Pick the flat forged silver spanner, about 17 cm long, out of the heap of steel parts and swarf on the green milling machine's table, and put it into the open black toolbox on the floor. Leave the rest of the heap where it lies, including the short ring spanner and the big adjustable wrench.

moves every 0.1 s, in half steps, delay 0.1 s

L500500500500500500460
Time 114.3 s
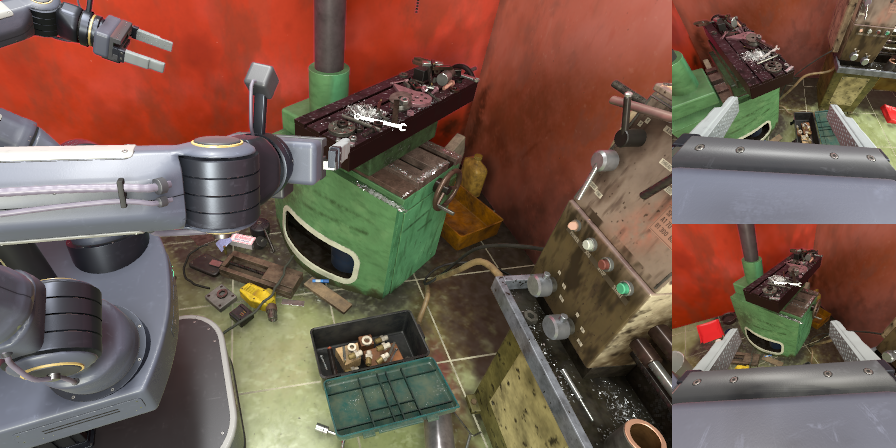C542 R492577372525535590597491477110e404546295 L411585473591539515516502401110e320566397

L506502501500500504460
L516508505499502509460
L532516512498504515500
L546524520498506520460
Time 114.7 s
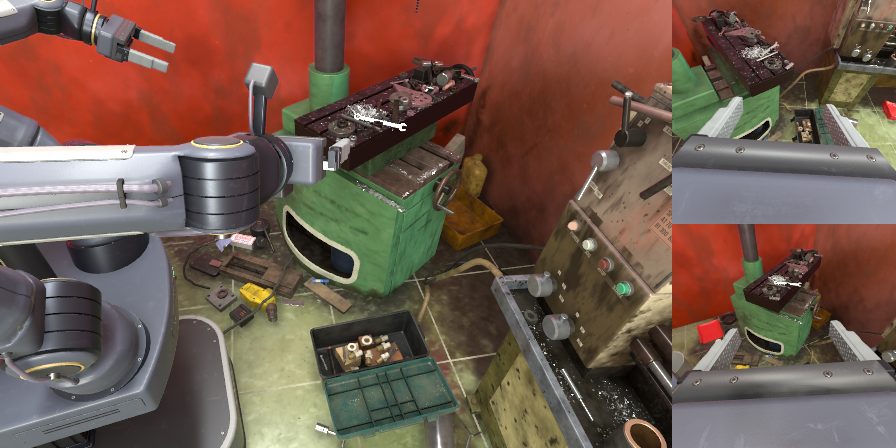C542 R492577372525535590597491477110e404546295 L415587474588545514514502401085e322562400

L566530527499510522460
L581534531499512522460
L594536534499514518464
L595536535499514513500
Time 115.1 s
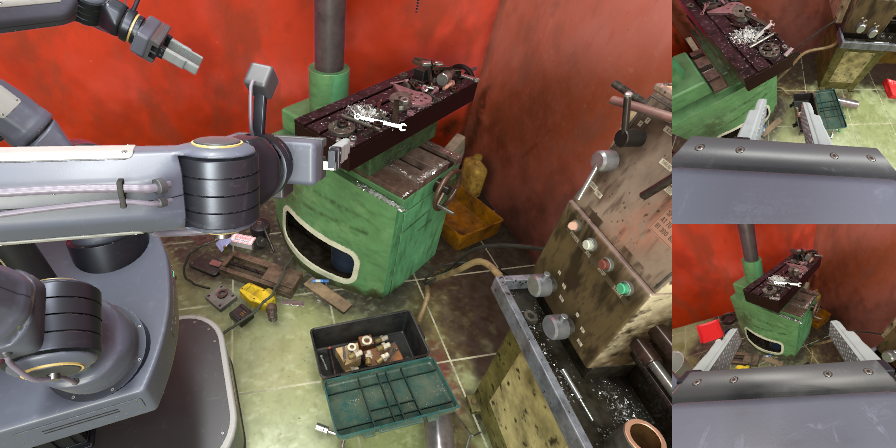C542 R492577372525535590597491477110e404546295 L431594481581558506506502400027e334551417

L597536536500514507500
L595534535501514503500
L595532535500512500500
L597534536500512500500
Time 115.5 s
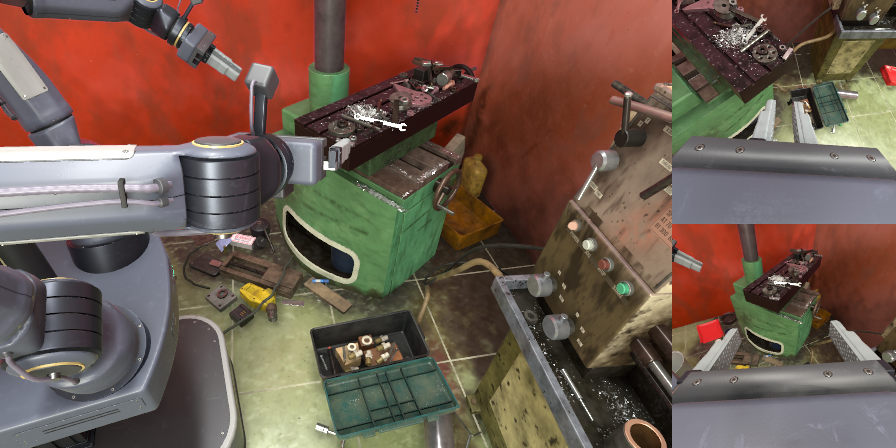C542 R492577372525535590597491477110e404546295 L451601488579562497495502400020e351545437

L595534535500510500500
L596534533500510500500
L595534532503510499500
L595536535503512499500
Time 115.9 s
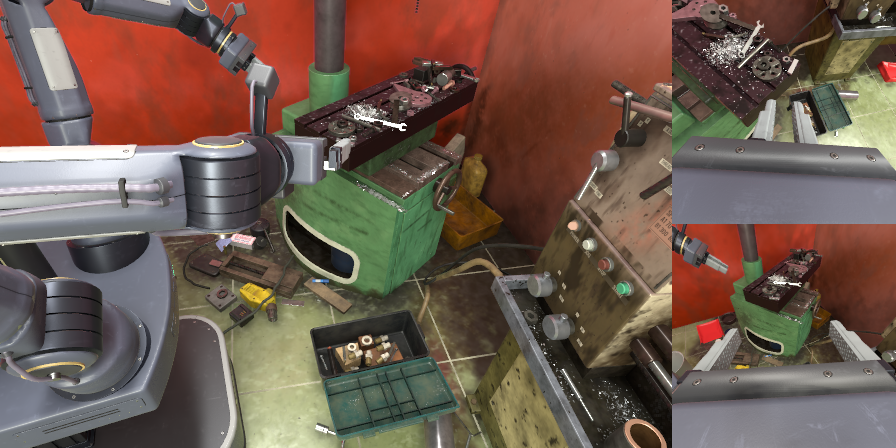C542 R492577372525535590597491477110e404546295 L471609496578562491487502401020e371546452

L595536535502512501500
L596534533501512503500
L597536531501512503500
L597536531502514501500
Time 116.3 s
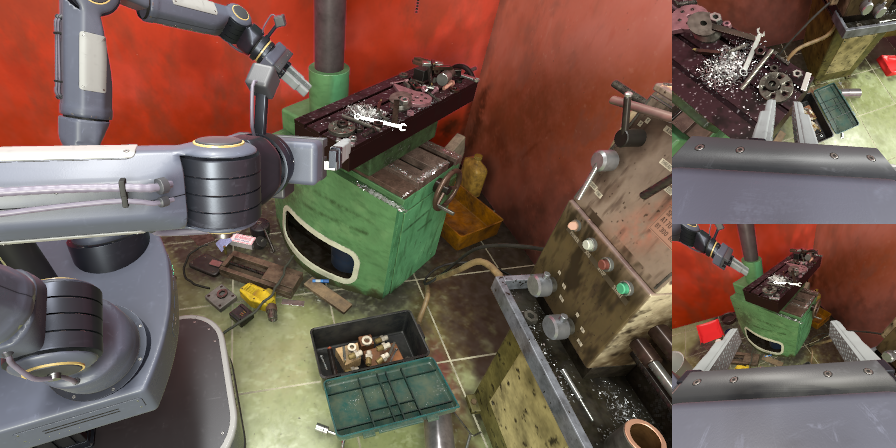C542 R492577372525535590597491477110e404546295 L492617503575564484478502403020e392553464

L593536531502514501500
L593536531502512501500
L590536529502510501500
L587536530503510499500
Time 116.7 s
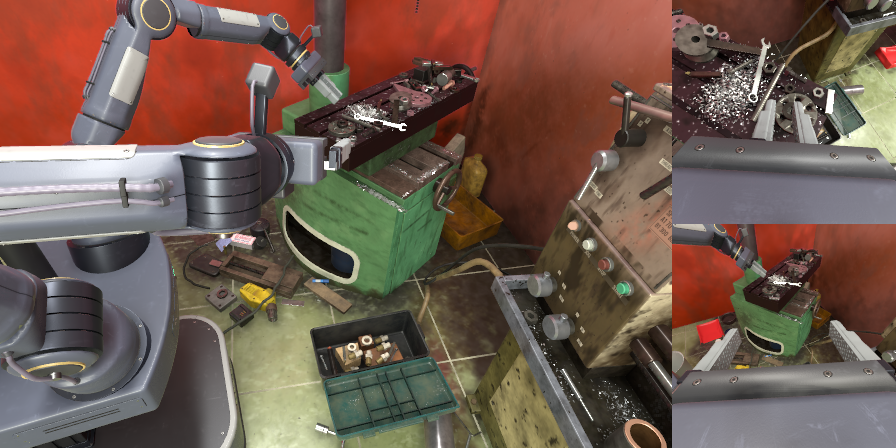C542 R492577372525535590597491477110e404546295 L511625509572565477468502405020e411568473

L575530525
L562524520502504497500
L547514516502504497500
L534512513502502497500
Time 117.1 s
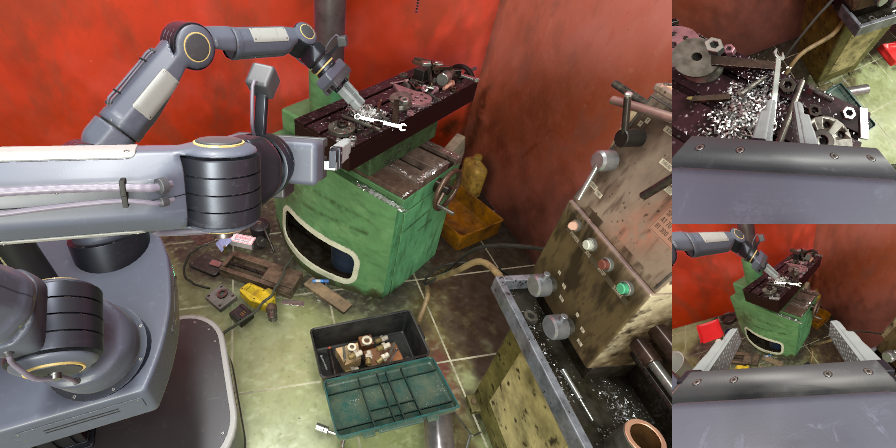C542 R492577372525535590597491477110e404546295 L525631514572565475464504407020e424584477

L519504507502500497500
hold
L500498500
hold
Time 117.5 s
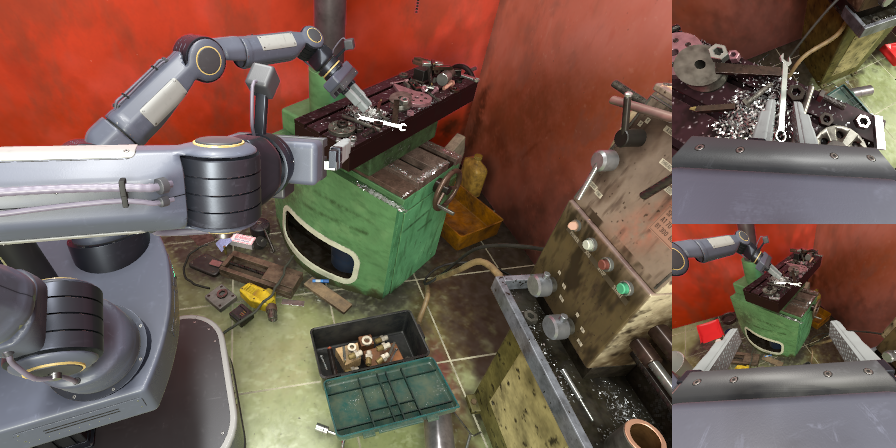C542 R492577372525535590597491477110e404546295 L527632515573564475464505407020e426587478

hold
hold
L498496499
L497494498
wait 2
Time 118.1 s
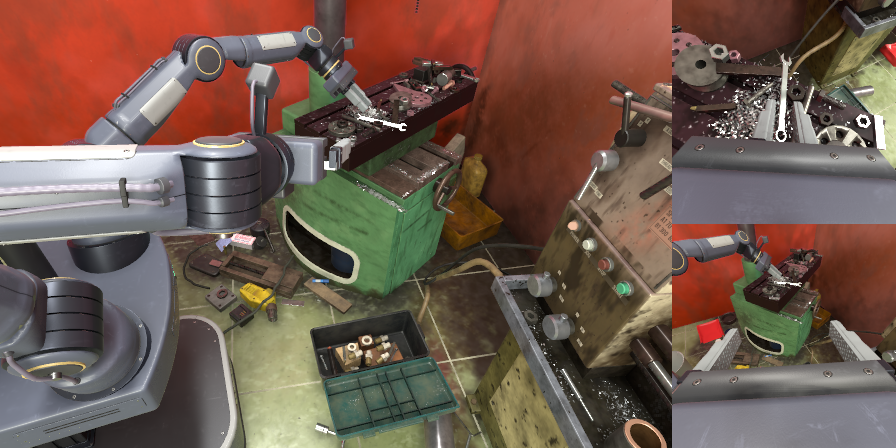C542 R492577372525535590597491477110e404546295 L527632515573564475464505407020e426587478

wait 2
L502502497
L506504497
L506506497
L506506497
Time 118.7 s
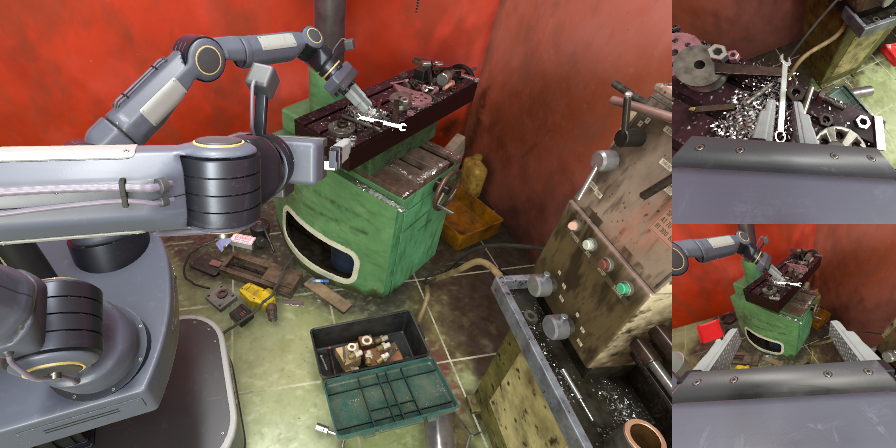C542 R492577372525535590597491477110e404546295 L528632515573564475464505407020e427587478

L506506497
L506506497
L504506498499500502500
L504506498
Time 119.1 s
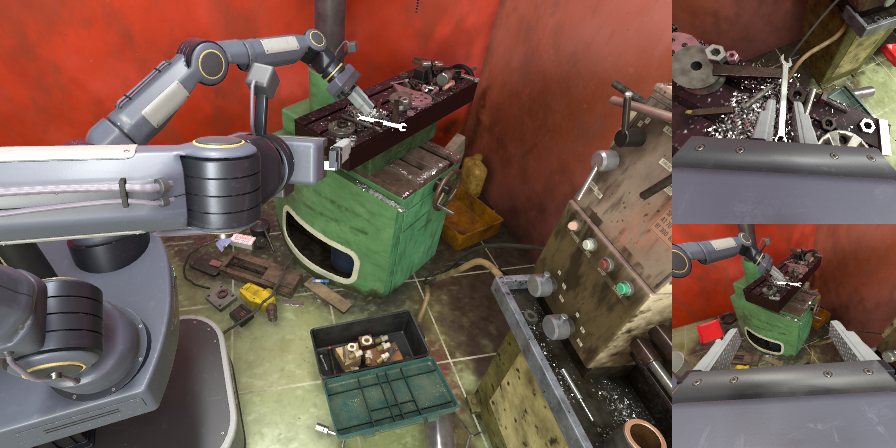C542 R492577372525535590597491477110e404546295 L529634514573564475464505407020e428589478

L504508498
L504508498
L504508498
L503508499
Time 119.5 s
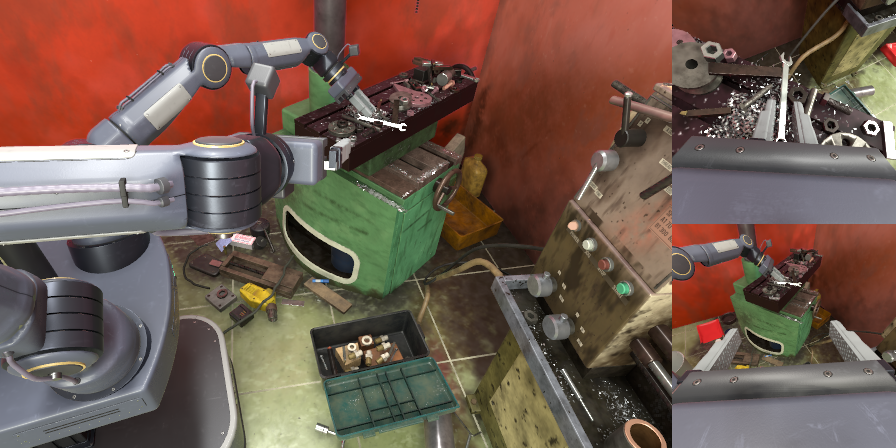C542 R492577372525535590597491477110e404546295 L531636514572565475464504407020e429592478

L501508498
L501508498
L501508498
L501508498
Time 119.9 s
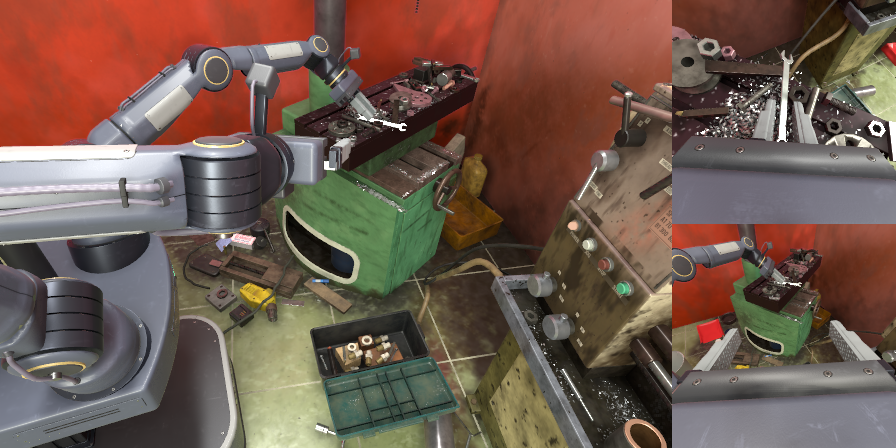C542 R492577372525535590597491477110e404546295 L531638514572565475464504407020e430593478

L498510499
L498508499
L498504499
hold
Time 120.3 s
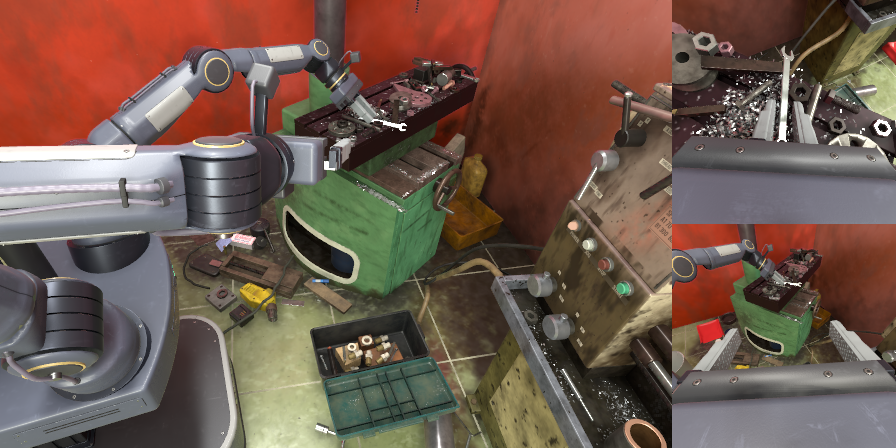C542 R492577372525535590597491477110e404546295 L532640514572565475464504407020e430593478

hold
hold
hold
hold
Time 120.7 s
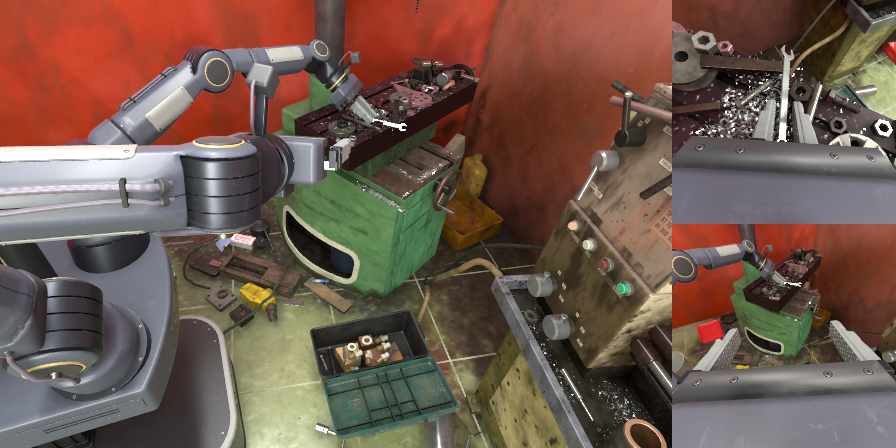C542 R492577372525535590597491477110e404546295 L532641514572565475464504407020e430593478

hold
L498498499498500499500
L498500499
L498502499
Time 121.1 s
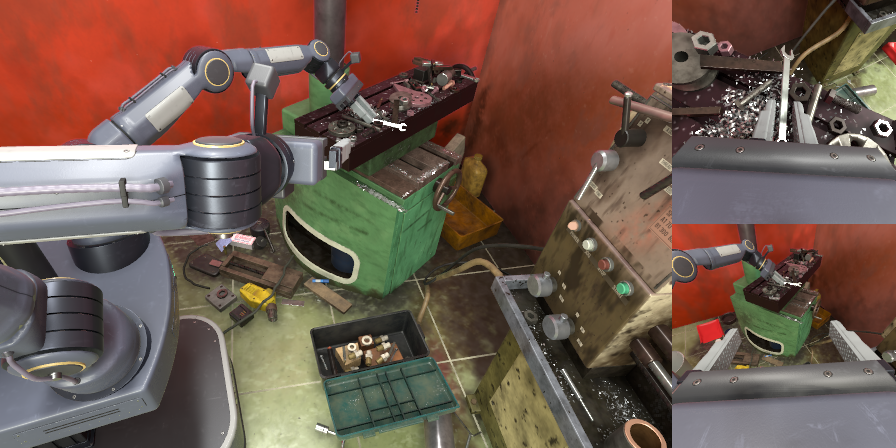C542 R492577372525535590597491477110e404546295 L532641514572564475464504407020e430594478

L498502499
L498498499
hold
hold
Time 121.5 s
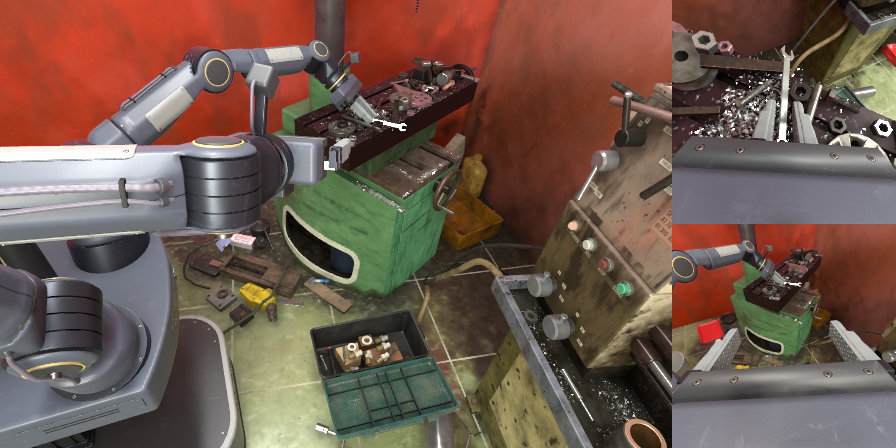C542 R492577372525535590597491477110e404546295 L532641514572564474464503407020e430594478

hold
hold
hold
hold
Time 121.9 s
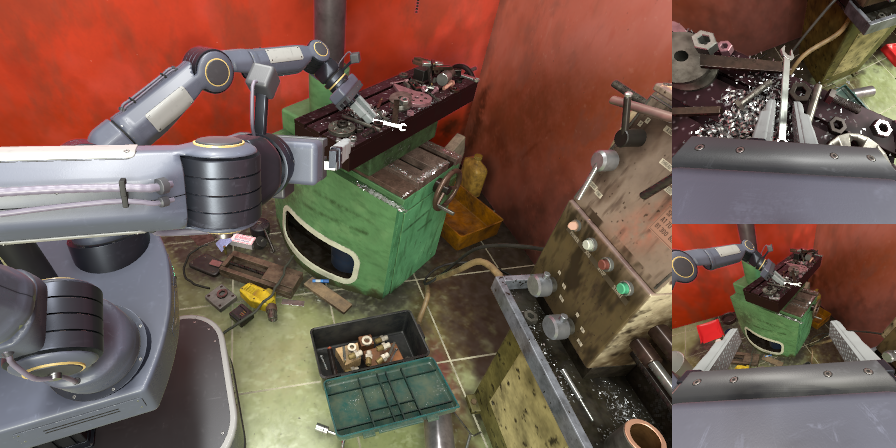C542 R492577372525535590597491477110e404546295 L532641514572564474464503407020e430594478

hold
L498498499500500500497
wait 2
L498498499500502500497
hold
